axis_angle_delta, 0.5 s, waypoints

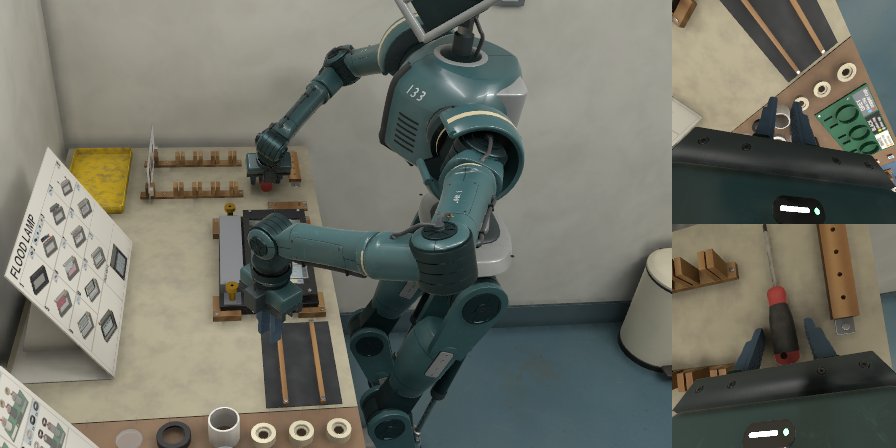R 370 -394 20, 4 -56 -83, -100 -7 0, 54. L 399 333 179, 0 -1 -100, -61 80 -1, 20. Base. Camera 461 1297 1124, -14 -80 -59, -99 12 7

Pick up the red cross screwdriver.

right position: 0.0 -0.1 0.0; rotation: -0.08 -0.98 0.19 0.1; gripper: 2.0
left position: 0.0 0.0 0.0
base: -0.1 0.0 0.0
